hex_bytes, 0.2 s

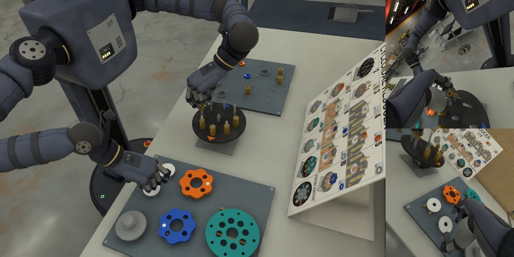R -180 674 441, 0 100 0, 99 0 -10, 32, tips 15 15 108, 16 79 109, 6 43 75, -10 40 66, -22 39 60. L -30 583 644, -6 100 -4, 97 7 25, 6, tips 15 -36 123, 23 -56 125, 6 -57 125, -10 -43 56, -22 -41 51. Base. Camera 707, -7 73 68, 100 9 0

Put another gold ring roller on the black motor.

800800800800800800AAE8008008008008008008008008008008008008008008007FC7FD843800800800FFF800800800800800800800800800800800800800800800800800800
